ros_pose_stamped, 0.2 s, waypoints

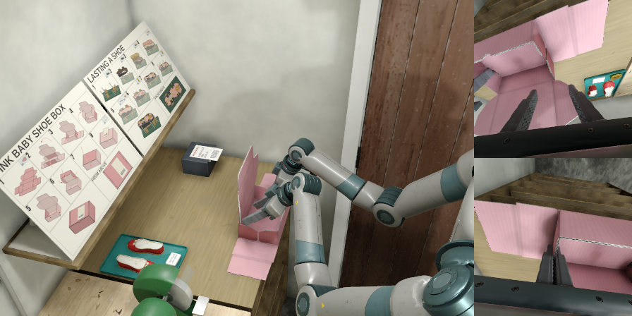R 757 -287 906, 41 12 -91, -28 96 0, 3. L 706 -90 1018, 68 4 -73, -7 100 -1, 68. Base. Camera 103 865 2159, 44 -64 -63, -84 -54 -4
right_pose: {position: {x: 0.7567, y: -0.2873, z: 0.9060}, orientation: {x: -0.136, y: 0.966, z: 0.029, w: 0.216}}
right_gripper: {position: 0.0026}
left_pose: {position: {x: 0.7061, y: -0.0896, z: 1.0185}, orientation: {x: -0.035, y: 0.930, z: 0.007, w: 0.366}}
left_gripper: {position: 0.0677}
base: {forward: 0.0000, left: 0.0000, turn_left: 0.000}

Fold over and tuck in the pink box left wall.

right_pose: {position: {x: 0.7548, y: -0.2865, z: 0.8870}, orientation: {x: -0.137, y: 0.968, z: 0.030, w: 0.206}}
right_gripper: {position: 0.0000}
left_pose: {position: {x: 0.7236, y: -0.0852, z: 1.0389}, orientation: {x: 0.041, y: 0.918, z: -0.016, w: 0.395}}
base: {forward: -0.0001, left: 0.0000, turn_left: 0.000}
